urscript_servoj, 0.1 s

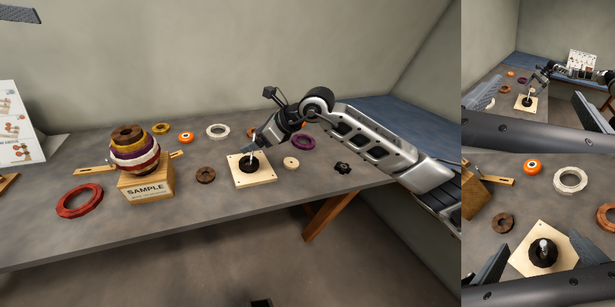R joints 52 44 -47 109 -112 69 -4, 513 -118 146, 43 50 -75, 80 -60 6, 93. L joints 58 54 -6 86 -49 88 -39, 442 272 446, 19 -97 -13, -98 -19 -1, 110. Torso joints 402. Base. Head -6 43. Camera 122 -9 460, 73 -8 -68, -10 -99 0
servoj([0.9081, 0.7748, -0.8221, 1.8946, -1.9598, 1.2028, -0.0765]) # right
rq_move(39) # right
servoj([1.0170, 0.9407, -0.1131, 1.5023, -0.8606, 1.5422, -0.6742]) # left
rq_move(0) # left
set_torso([0.402])
set_base([0.000, 0.000, 0.0000])
set_head([-0.1052, 0.7502])

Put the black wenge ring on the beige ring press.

servoj([0.8085, 0.7759, -0.8609, 1.8698, -2.0382, 1.0854, -0.1365]) # right
